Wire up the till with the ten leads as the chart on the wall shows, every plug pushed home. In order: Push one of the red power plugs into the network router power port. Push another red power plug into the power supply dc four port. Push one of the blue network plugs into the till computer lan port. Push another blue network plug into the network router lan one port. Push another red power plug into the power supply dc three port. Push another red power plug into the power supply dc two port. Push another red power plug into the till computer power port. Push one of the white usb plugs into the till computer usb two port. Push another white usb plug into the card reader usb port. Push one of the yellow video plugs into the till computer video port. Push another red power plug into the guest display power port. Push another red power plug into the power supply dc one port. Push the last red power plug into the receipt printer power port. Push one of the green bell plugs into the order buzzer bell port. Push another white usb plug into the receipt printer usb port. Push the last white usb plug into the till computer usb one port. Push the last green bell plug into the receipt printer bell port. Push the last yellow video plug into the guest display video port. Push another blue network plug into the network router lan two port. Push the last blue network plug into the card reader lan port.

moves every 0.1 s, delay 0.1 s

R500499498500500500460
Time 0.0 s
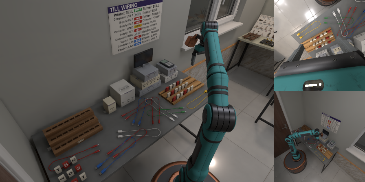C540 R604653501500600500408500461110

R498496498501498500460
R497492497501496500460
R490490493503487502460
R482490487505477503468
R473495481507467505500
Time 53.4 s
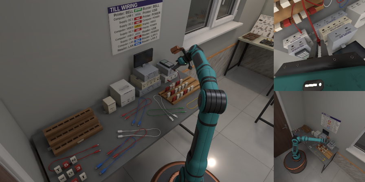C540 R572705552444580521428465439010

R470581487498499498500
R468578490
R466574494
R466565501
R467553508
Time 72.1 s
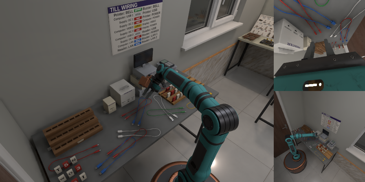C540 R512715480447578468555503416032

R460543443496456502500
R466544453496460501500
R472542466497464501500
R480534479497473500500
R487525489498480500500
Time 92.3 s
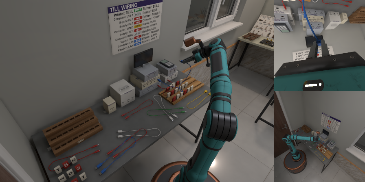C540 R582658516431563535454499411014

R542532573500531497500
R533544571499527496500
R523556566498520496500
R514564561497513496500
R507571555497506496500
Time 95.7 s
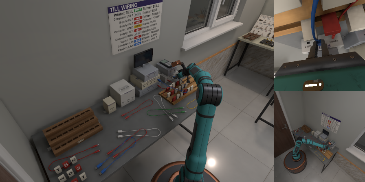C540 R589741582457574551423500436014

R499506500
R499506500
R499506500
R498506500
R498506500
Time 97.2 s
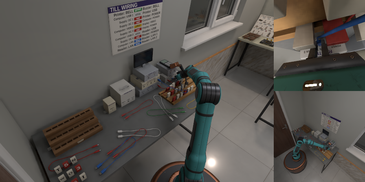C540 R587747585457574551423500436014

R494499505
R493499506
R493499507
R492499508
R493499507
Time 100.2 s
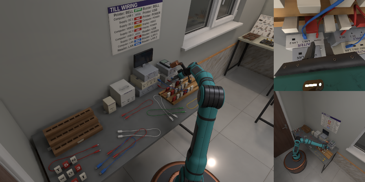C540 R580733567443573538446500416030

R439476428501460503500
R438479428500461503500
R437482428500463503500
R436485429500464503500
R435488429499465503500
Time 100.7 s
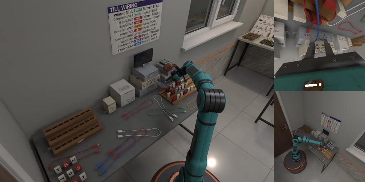C540 R555724538429570503497501400030

R435491430499466502500
R434492430499467502500
R434495431499468502500
R434497431499470502500
R434499431499472502500
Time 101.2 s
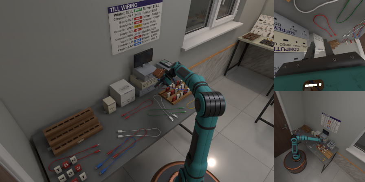C540 R531722512432569473538501408030

R434502432498474502500
R434505432498476502500
R434508434499480501500
R434511434499485501500
R433515436
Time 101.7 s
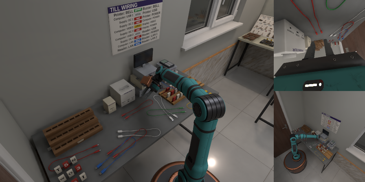C540 R506724488442567454563501423030

R435520440
R441524449
R451525460
R466522475
R479516487
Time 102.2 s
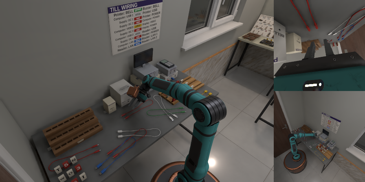C540 R486733469444567451566501425030

hold
hold
R499501498
hold
hold
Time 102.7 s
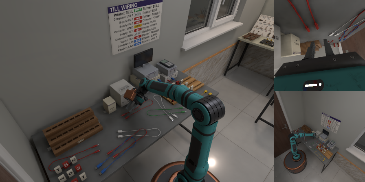C540 R483735468444567451566501425030

hold
R501499500
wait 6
R501499499
hold
hold
R501503499500500501500
R500509499499499502500
R498518498496498504500
R496525498493498507500
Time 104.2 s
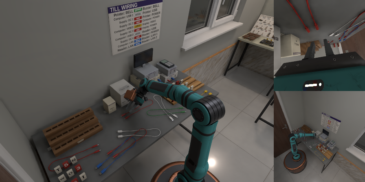C540 R483737468443566451566501425030

R496529497493498507500
R497530497494498506500
R498526497
R500523498
R500517499
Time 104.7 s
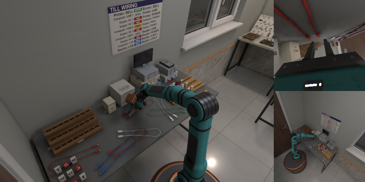C540 R482748467440558445568500427030

R501511499
R500506500
hold
hold
hold
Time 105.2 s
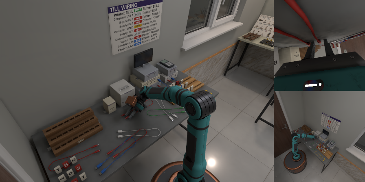C540 R481752467440557444568500427030

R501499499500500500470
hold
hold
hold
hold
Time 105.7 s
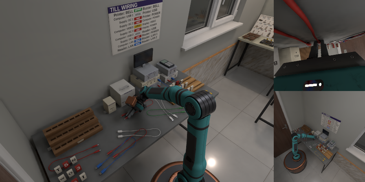C540 R482752467440557444568500427010

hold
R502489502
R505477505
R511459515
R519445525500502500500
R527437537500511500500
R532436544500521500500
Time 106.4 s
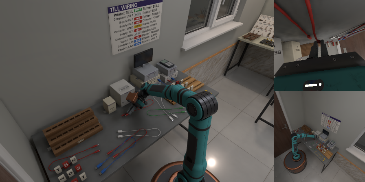C540 R484743471440557444568500427010

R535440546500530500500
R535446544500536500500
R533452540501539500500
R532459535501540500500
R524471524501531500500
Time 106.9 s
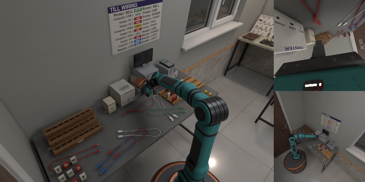C540 R497720489423558472534499406000

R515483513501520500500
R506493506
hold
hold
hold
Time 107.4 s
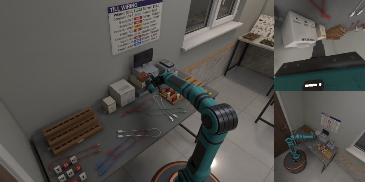C540 R502714494419558490512500401000

R500495498500499500530
R497493496500497500500
R487495488500491498500
R474503478501484497500
R460516467501478495500
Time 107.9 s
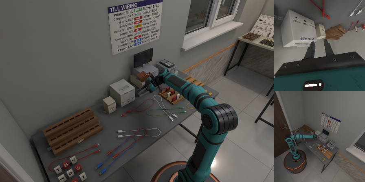C540 R500713492420559487517500401030

R452529460502474495500
R448539458502472494500
R448545460502472495500
R456544470502475495500
R466539480502480497500
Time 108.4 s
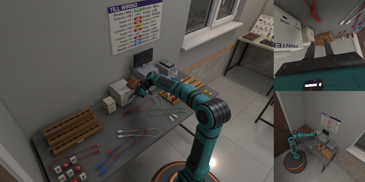C540 R484723480431564466545501411030

R478530490501487498500
R487521496500492499500
R494512500
R498505500500498500500
hold
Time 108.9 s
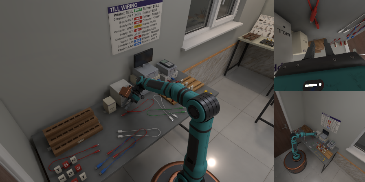C540 R474735475441567455561500420030

hold
hold
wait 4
R500503499500500500494
R500509498499500501500
R499518495497499504500
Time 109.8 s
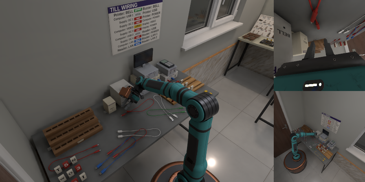C540 R474736475441567455561500421024

R498525493494499508500
R498529492494499508500
R498529493495499507500
R499526495497500504500
R500522497
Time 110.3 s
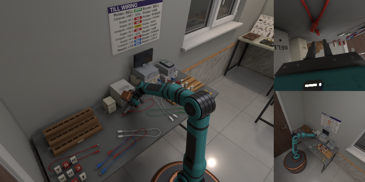C540 R473746473436559450562500422024

R501517499
R501511499
R501506500
hold
hold
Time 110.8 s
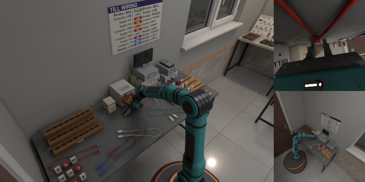C540 R473752473436558450562500421024

R501500500500500500476
hold
hold
R500499499
hold
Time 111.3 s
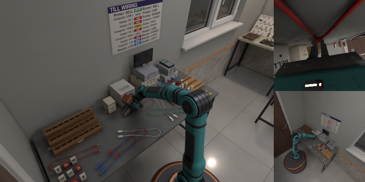C540 R473752473436558450562500421010

hold
R501489499500501500500
R503476499500503500500
R508456500500508501500
R516439501500515501500
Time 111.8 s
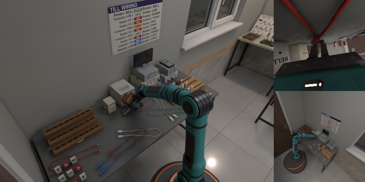C540 R474747473435558451560500420010

R528430504500522501500
R540429509500528501500
R554438516500532501500
R564450525500535501500
R571465533501537501500
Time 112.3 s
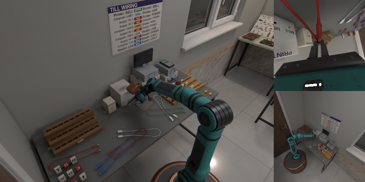C540 R489723477421557476529500404010

R574477539503539501500
R574487545505540500500
R573495549506540499500
R569501554507540498500
R566507559507540496500
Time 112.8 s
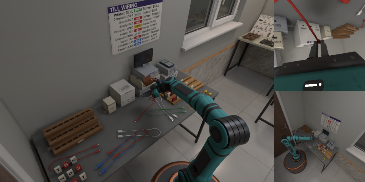C540 R515717494419556519480504402010

R561514563507539495500
R557523566507538495500
R552533566506536495500
R547542564505533495500
R540550562504527495500
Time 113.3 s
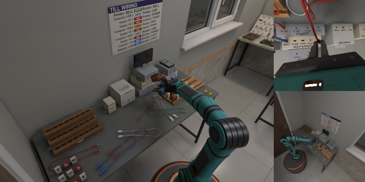C540 R534724516438557555441512420010

R531555559503521495500
R518552555501514496500
R506545549
R496533539
R492522529
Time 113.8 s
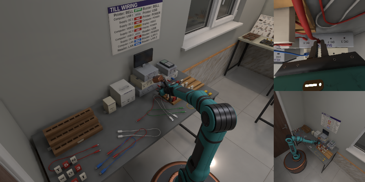C540 R543742538455558568425517436010

R493512517
R495505508501500500500
hold
hold
hold
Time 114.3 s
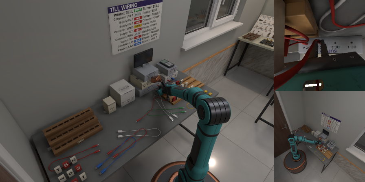C540 R541747543456557569424517437010

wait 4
R500498500
R499498502501500501500
R497498504502500502500
R496499505
R495499505
R495499505
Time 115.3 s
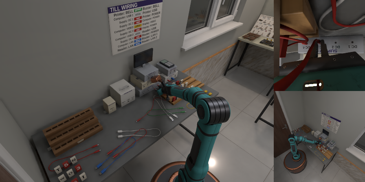C540 R540747545455556569424517437010

R495498505
R495498505
R495498505
R494499506
R494499507
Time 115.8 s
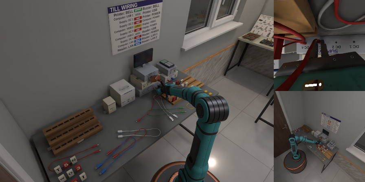C540 R539747546455556569424517437010

R493499508
R493499509
R492498510
R493498509
R500498499501500500500
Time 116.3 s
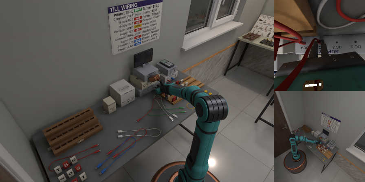C540 R538747548455557569424517437010

hold
hold
hold
hold
hold
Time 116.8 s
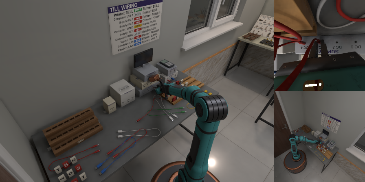C540 R537747548455556569424517437010

R499498499501499501511
hold
hold
hold
R502496497500500500500
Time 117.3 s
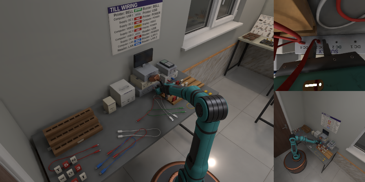C540 R537747548454555570425517437021

R506490492
R511480483499499500508
R516468471497497502500
R514461457494491503500
R504461442490482502500
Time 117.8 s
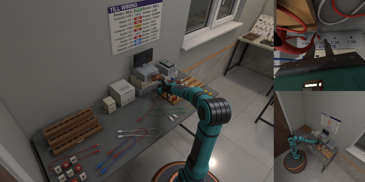C540 R541739541452556567426515434029

R491467430488473500500
R479475422487467497500
R472481418488465494500
R467484417490464493500
R465487416491465493500
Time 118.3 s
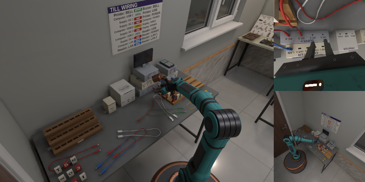C540 R536730517435565540452506412029

R463489417493466493500
R462491417495467493500
R461492417496467493500
R460493417497468494500
R460494417498469495500
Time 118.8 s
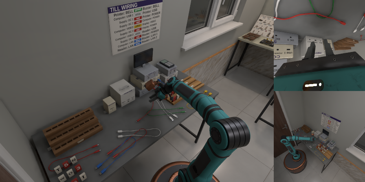C540 R522727486432573506494503400029

R460496417499470496500
R460497417499471497500
R460498418499472498500
R459499418499473499500
R459500419499474500500
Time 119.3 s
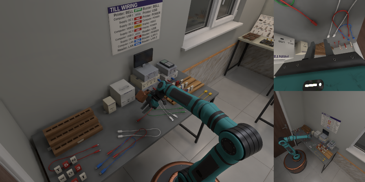C540 R506726452440577479534501406029

R459501419499476501500
R459502418499477502500
R459503419498479503500
R459504419497481504500
R459506420496486505500
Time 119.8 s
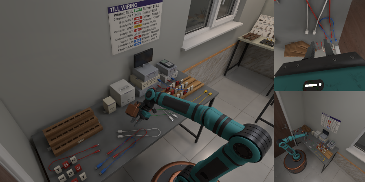C540 R491727422447576462559501419029

R458508421495490506500
R457511422495495507500
R459514428494497507500
R463517439494499507500
R470518454
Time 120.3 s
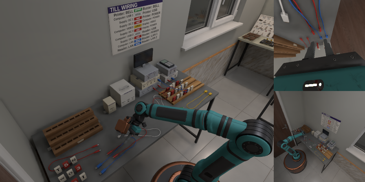C540 R477731397446571454566501425029

R479516471497500504500
R487511484
R494506493
R498503497499500501500
hold
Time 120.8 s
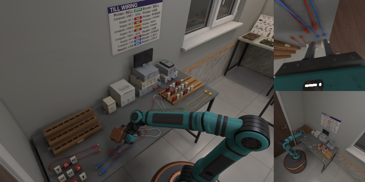C540 R470736388444567452566501425029

hold
hold
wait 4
R500503500500500501488
R499508500499500502500
R496517500496501505500
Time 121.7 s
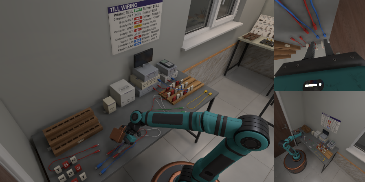C540 R470736387443567452566501425028

R493524501494501507500
R493528500493501507500
R494529500494501506500
R497526500
R499522500
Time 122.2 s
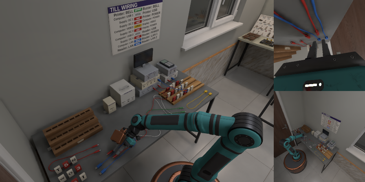C540 R468745388439559448565500424017

R500516500
R501511499
R501506499
hold
hold
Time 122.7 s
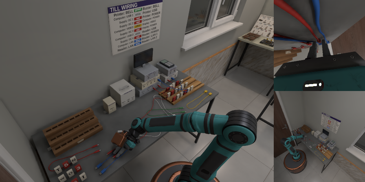C540 R467752388437557447565500424017

hold
R500499500500500500482
hold
hold
hold
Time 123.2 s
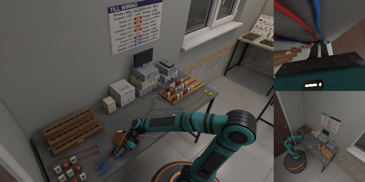C540 R467752388437557447565500424010

R501499499
hold
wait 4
R502499499
hold
hold
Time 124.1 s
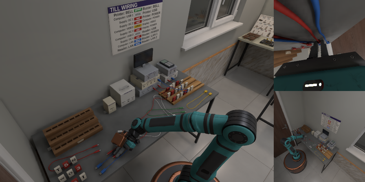C540 R467752388437557447565500424010

R502488501
R504474503500500501500
R507452507499500502500
R512434511499500503500
R515422516498500503500
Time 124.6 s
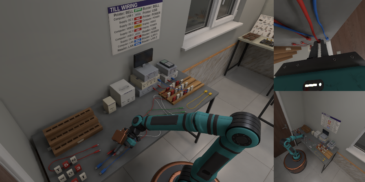C540 R468744389437556447564500424010

R518415519497500504500
R520413522496499505500
R521413523496499505500
R521412525495499506500
R522413526495500506500
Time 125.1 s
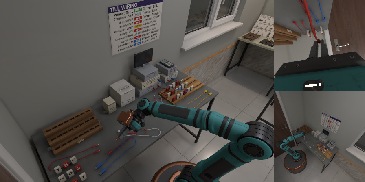C540 R475713397434551444565500424010

R522413527494500507500
R523414528494500507500
R523414529494500508500
R523415531494500508500
R524415532493500508500
